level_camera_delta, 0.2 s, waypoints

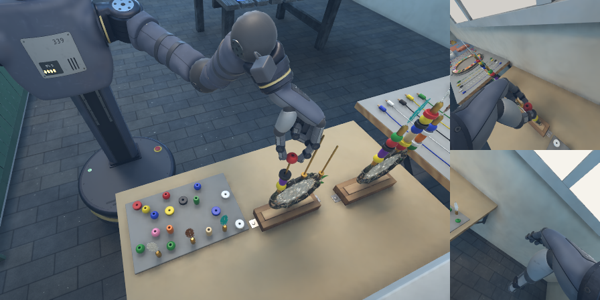R -514 327 170, 0 100 0, 41 0 -91, 96, tips 15 -12 123, 21 106 124, 4 106 125, -13 107 122, -28 104 102. L 136 351 278, -7 94 -33, -99 -2 15, 9, tips 15 -30 124, 15 -63 125, 7 -45 63, -10 -43 56, -22 -42 51. Base. Camera 1362, 1 77 64, 100 -2 0

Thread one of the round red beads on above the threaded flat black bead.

R500500500t500500500 L500515500500500500491t501491498i501508498m500500500r500501500l500500500 B500500501
